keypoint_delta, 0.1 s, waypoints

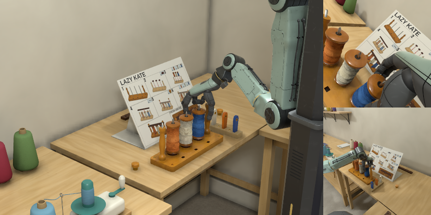R 156 884 1995, -3 100 -1, -94 -2 33, 69, tips 19 11 149, 31 99 150, 9 100 150, -13 49 78. Base. Camera 1013, 0 39 92, 100 -1 0

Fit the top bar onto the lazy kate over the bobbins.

R500500500504500498496500501t500500500i500500500m500499500r500499502 B499500500
